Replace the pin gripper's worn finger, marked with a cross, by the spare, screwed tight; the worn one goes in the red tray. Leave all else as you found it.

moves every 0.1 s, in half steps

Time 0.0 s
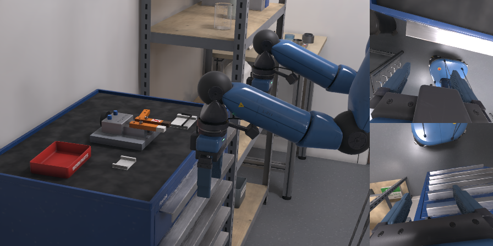C520 R564652678500600500472500404094e640618671 L523652566500600500528500596094e600616566

R500500500500500500460 L500500500500500500460
R497498498501504503460 L501498506501500503460
R490496493500512507460 L503494514501500506460
R475488483499534509500 L507488539505500513500
R455480470496560509500 L513480569508500524460
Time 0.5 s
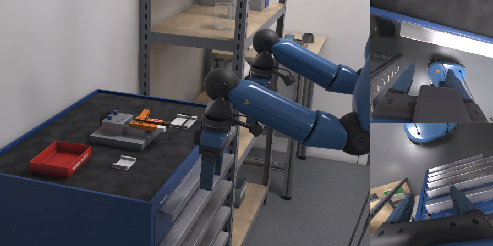C520 R560651675495600500454498411074e640618670 L524650572492600502528500596066e603617566

R440474460496582507460 L517474593509500533460
R432470454494594506460 L520468610511500537468
R430468450491598506468 L521466616514500541500
R430468450489598505500 L520464617512500542500
R430468450489598502500 L521462618514500541500
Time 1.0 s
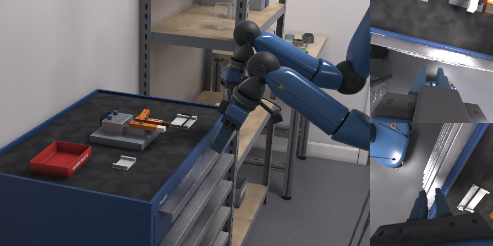C520 R542643662491600500402491480020e623614668 L529641603457590511527501596026e621619567

R432468451488600499500 L522462617515502542500
R432468451489600498500 L521462616515502542500
R432468451491598496500 L519462614514500541500
R433468452493598493500 L518466602511500537500
R436470452494598491500 L516472581510502528500
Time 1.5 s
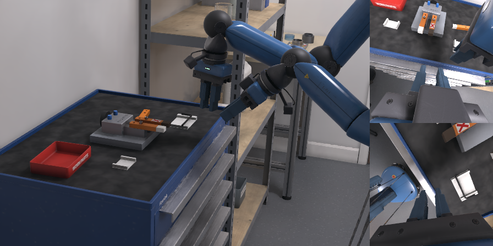C520 R523634649496600499427497568020e603603661 L535631632428567520527500596026e627619564

R444474457498584492500 L510482550507502519500
R458480469499562494500 L504494522
R476486482499538497500
R491494492500516500500 L500498500502500501500
hold
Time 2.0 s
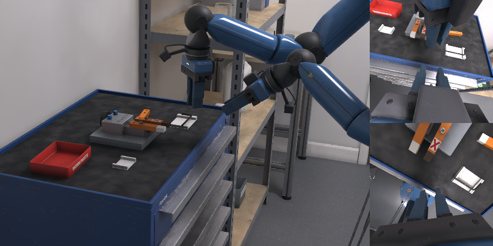C520 R515630642500600500460500592020e591593657 L535630637424562522528500596026e626619564

hold
hold
hold
L500500500
B502501500
B507504499
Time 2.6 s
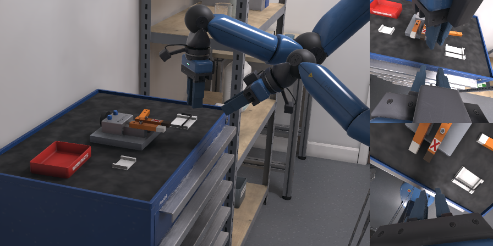C520 R515630642499600500460500592020e591593657 L535630637424561522528500596026e626619564

B514508498
B520511497
B525514497
B530516496
B532518496
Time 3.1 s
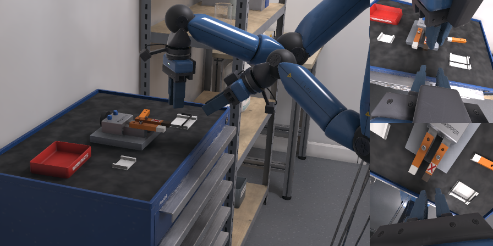C520 R500631641499600500461500592020e579593655 L520630635425562523529500596026e612619561

B533518496
R502498501 B532518496
B529516496
B525514496
B521511497
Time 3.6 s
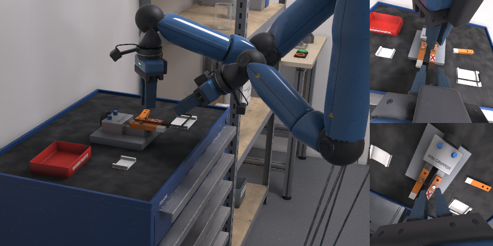C520 R484631639500600500462500593020e561593652 L504630633425562524530500595026e593619558

B516509498
B509505499
hold
hold
hold
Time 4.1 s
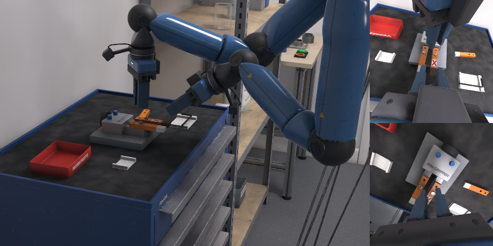C520 R479630639499600500463500593020e556593651 L500630633425562524531500595026e588619557

hold
hold
hold
R503512502 L497512505
R513522506501502498500 L495522511500502500500
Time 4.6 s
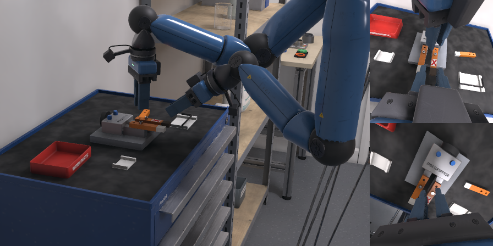C520 R480632639500600500463500593020e556593651 L499632633425562524531500595026e588619557

R516530508 L490532515
R514536507 L482536517
R508534506498500499500 L475534515
R501526503 L473526511
R498514499 L481516507
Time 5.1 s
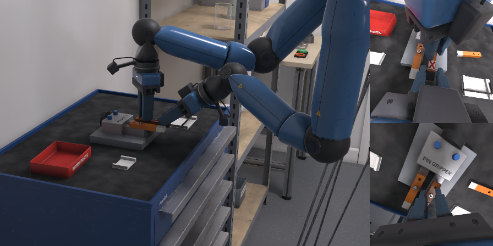C520 R482640641501600500463500593020e559596653 L493640637425562525531500595026e585619560

L491506503
R501500498 L497500501
hold
hold
hold
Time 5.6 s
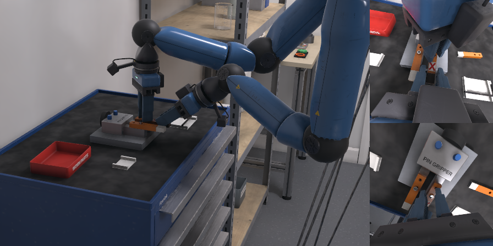C520 R482640641500600500463500593020e560596652 L492641637425562525531500595026e585619561

R502500501500496500479 L502500501500500500474
R502500501500486500500
R502500501500448500500
R500500500500410500500
R500500500502396501500
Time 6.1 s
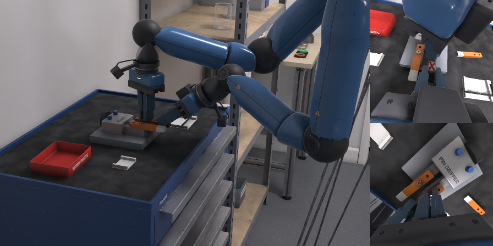C520 R483640641501600500431501573008e560597653 L493641637425562525531500595018e585619561

R499500502502392501500
R499500502500390500500
R499498502500390500500
R497498501500392500500
R497498501500392500500
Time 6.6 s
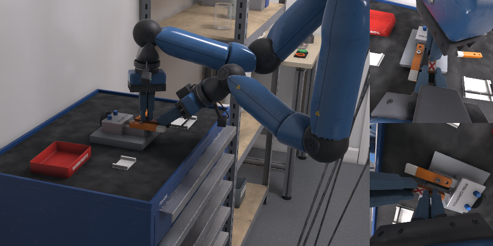C520 R483640641500600500405500469008e560597652 L493641637425562525532500595017e585619561

R497498501500392500500
R497498501500392500500
R497498501499390502500
R497498501499390502500
R496498499501392503500
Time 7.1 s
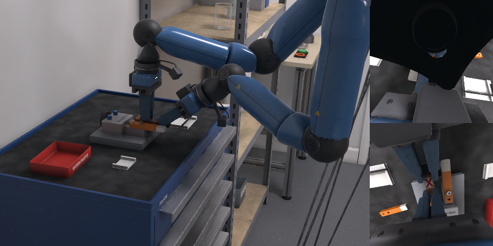C520 R483640641500600500479500402008e560597653 L493641637425562525531500595017e585619561

R496498499501392503500
R496498499500392500500
R496498499500392500500
R496498499499390502500
R496498499499390502500
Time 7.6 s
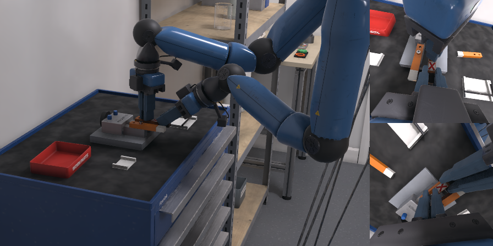C520 R483640641500600500566500425008e560597653 L493641637425562525531500595017e585619561

R497498498499392502500
R497498498499392502500
R497498498499392502500
R497498498499392502500
R497498498499390502500
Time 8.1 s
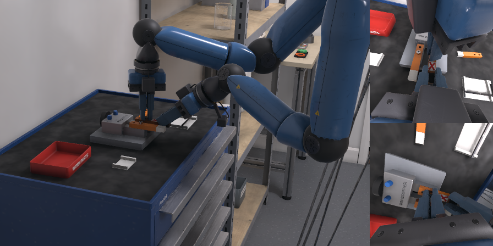C520 R483640641501600500596500528008e560597653 L493641638425562525531500595017e585619561

R497498498499390502500
R498498499499392502500
R499498497500392500500
R499498497500390500500
R499498497500398500500
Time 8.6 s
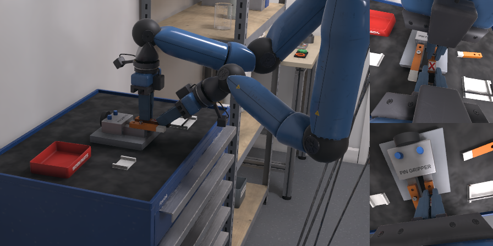C520 R482640641501600500525500597008e560596652 L493641637425562525531500595017e585619561

R498498499499438502500
R498498499499478502500
hold
hold
R498498499500506500515
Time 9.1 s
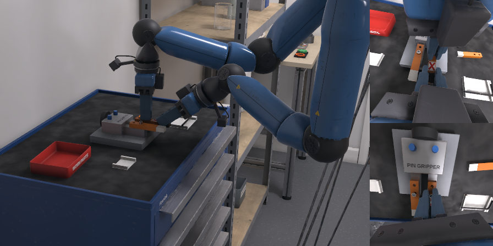C520 R482640641500600500507500600008e560597652 L493641637425562525531500595017e585619561

R498498499500516500508
R498498499500552500500
R501500498500590500500
R503502499500606500500
R502500501500608500500
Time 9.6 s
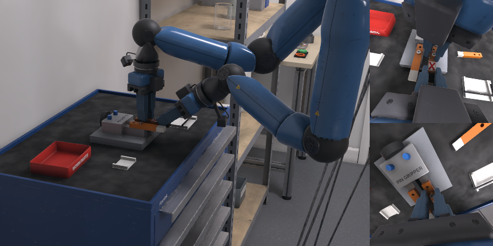C520 R482640641500600500569500572016e560597652 L493641637425562525531500595017e585619561

R500498500500608500500
R500500500500610500500
R500500500500610500500
R500500500500608500500
R500500500500608500500
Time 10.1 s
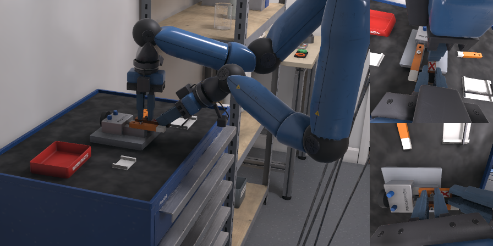C520 R482640641500600500597500477016e560597653 L493641637425562525531500595017e585619561

R502500501500608500500
R502500501500608500500
R500500500500608500500
R500498500500610500500
R500498500500608500500
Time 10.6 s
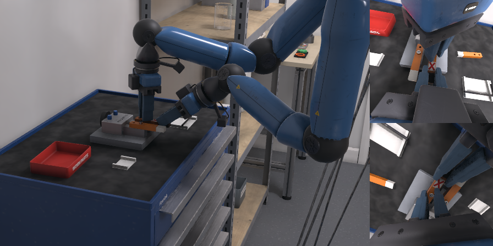C520 R482640641500600500530500405016e560597652 L493641637425562525531500595017e585619561

R500500500500608500500
R500500500500608500500
R500500500499608502500
R500500500499608502500
R500500500500610500500
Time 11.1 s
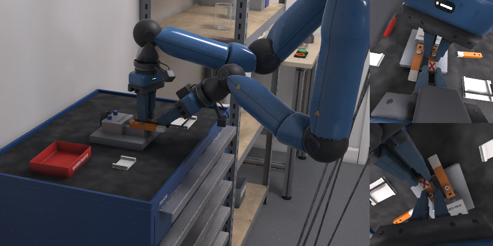C520 R482640641499600500442500419016e560597652 L493641637425562525531500595017e585619561

R500498500500610500500
R501498498500608500500
R503500499500608500500
R500500500500608500500
R500500500500610500500
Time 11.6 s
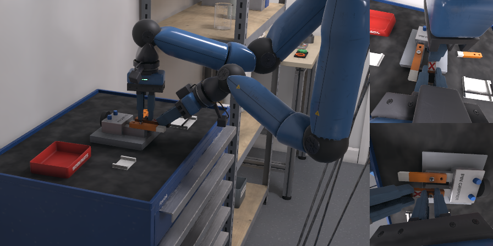C520 R482640641500600501402500519016e560596652 L493641637425562525531500595017e585619561

R500500500499610502500
R502500501500608500500
R502500501500608500500
R500500500500600500500
R500500500500562500500
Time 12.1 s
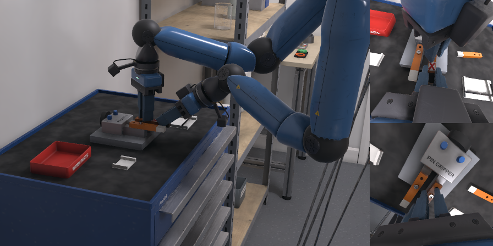C520 R482640641501600500460500591016e560596652 L493641637425562525531500595017e585619561

R500500500500522500500
hold
hold
R501500498500496500484
R501500498500484500500
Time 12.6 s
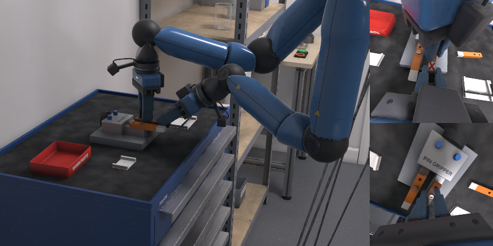C520 R482640641501600500461500592016e560596652 L493641637425562525531500595017e585619561

R501498498500448500500
R500498500500410500500
R500500500500394500500
R500500500500392500500
R499500502500392500500
